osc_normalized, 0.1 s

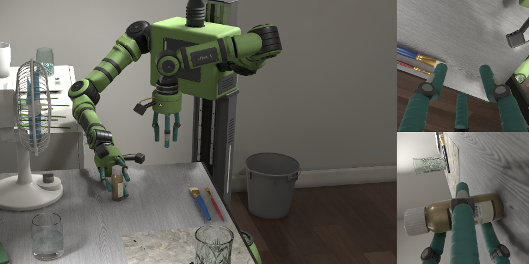R 612 125 41, 56 80 -24, 29 -46 -84, 52. L 479 188 159, 0 0 -100, 15 -99 0, 46. Camera 1935 1196 895, -79 -49 -37, -54 84 4

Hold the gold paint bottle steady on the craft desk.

[0.000, -0.001, 0.000, 0.000, 0.000, 0.000, -0.02, 0.000, -0.015, -0.035, 0.001, 0.000, -0.187, 0.10]
